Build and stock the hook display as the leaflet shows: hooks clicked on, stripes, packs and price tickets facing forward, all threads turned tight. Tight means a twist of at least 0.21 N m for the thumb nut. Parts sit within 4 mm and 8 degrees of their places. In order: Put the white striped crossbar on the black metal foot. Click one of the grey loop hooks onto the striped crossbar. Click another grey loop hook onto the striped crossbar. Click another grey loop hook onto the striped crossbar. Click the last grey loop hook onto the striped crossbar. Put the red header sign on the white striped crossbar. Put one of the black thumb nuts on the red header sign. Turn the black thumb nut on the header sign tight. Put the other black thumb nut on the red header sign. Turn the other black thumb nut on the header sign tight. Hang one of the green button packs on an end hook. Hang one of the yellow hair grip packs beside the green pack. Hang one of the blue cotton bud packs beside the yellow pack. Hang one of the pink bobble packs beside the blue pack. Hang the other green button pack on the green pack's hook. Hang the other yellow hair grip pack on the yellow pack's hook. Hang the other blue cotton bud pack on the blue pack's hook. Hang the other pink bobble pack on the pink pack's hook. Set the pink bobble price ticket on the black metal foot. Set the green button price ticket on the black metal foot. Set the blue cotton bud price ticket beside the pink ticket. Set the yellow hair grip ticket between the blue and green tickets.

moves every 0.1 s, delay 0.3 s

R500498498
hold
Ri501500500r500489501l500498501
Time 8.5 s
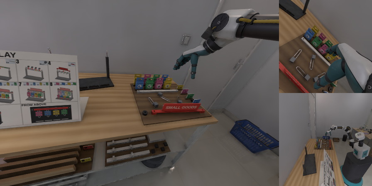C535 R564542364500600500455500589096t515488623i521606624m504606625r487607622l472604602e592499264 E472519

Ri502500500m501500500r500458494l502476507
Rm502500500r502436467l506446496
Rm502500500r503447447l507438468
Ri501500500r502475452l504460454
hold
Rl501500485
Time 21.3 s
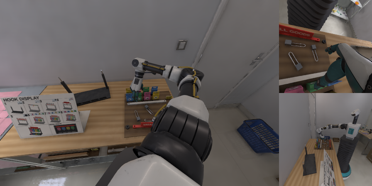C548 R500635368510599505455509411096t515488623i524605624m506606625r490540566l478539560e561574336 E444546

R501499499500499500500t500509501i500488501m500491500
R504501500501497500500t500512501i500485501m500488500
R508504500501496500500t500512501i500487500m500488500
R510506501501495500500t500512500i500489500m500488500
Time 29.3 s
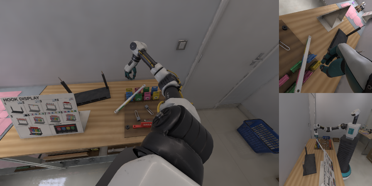C548 R486617395513599504409514462004t518538624i522555624m504560625r490540566l479539559e541587340 E444546

Rt497494501i502505501m501501500
R499501496503497498500t497486501i502514501m502509500
R499504492506493496500i502513501
R499509488510489493500
R500512485514485490500t500497500
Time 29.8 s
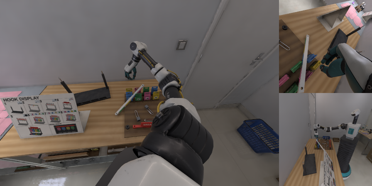C548 R486617395513599505409514461008t517536624i522557625m505561625r490540566l479539559e541587340 E444546

R500516481517482488500
R500518479519481487500
R501518479519480487500
R502518479519479487500
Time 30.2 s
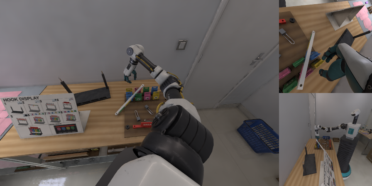C548 R486622391522594525420532449029t515525625i524569625m506569625r490540566l479539559e544591337 E444546

R503519479519479488500
R504520478519479488500
R506519479519479489500
R507520479519478489500
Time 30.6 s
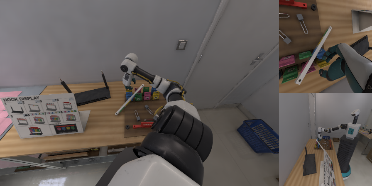C548 R487630384526578557445561442029t515525625i524569625m506569625r490540566l479539559e549600331 E444546

R508520479520478489500
R508519480520479489500
R508520481520479488500
R505520483520480488500
